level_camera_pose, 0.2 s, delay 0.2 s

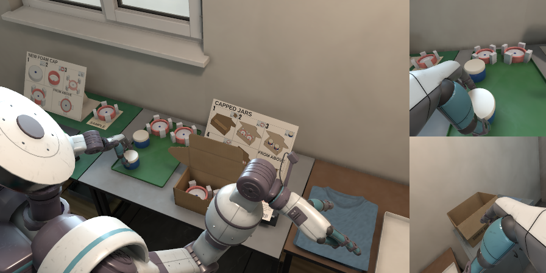R 325 845 563, 79 58 19, 23 0 -97, 83, tips 21 -14 152, 22 125 154, 8 54 93. L -393 1314 1290, 38 93 -2, -6 0 -100, 49, tips 21 -11 154, 21 -107 155, 9 -55 89. Base. Camera 1376, -2 68 73, 100 2 0
R581711391579558519523500403083t500500500i500500500m500500500 L402828572538593498494500400049t500500500i500500500m500500500 B500500500

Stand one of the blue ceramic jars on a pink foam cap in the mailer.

R581711391579558519523500403084i500504498 L402827572538593498494500400034t501483499i502518500m500500494
